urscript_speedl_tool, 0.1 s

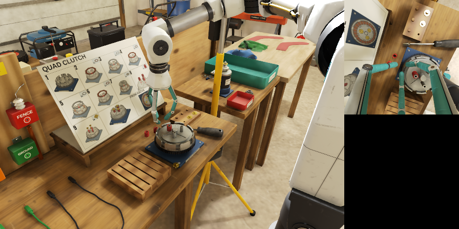R -44 510 763, 0 100 10, 68 7 -73, 27, tips 0 -20 199, 17 10 200, -17 10 199. Base. Camera 591, 0 54 84, 100 0 0

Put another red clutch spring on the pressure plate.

speedl(in_tool([-0.004, -0.049, 0.101, 0.13, 0.04, 0.19]), a=5)
rq_move(216)
set_thumb([0.000, 0.000, 0.000])
set_index([0.000, 0.000, 0.000])
set_middle([0.000, 0.000, 0.000])
set_base([0.000, 0.000, 0.00])
